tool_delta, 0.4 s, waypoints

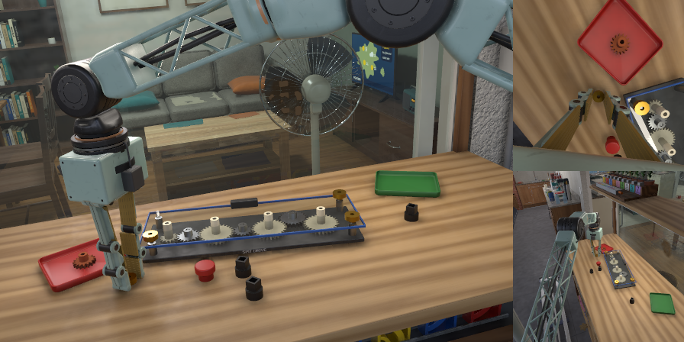R -270 467 743, 0 100 0, 36 0 93, 29. Base. Camera 495, -3 36 93, 100 7 0

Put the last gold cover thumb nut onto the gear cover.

R500500497500500500471 B500500500
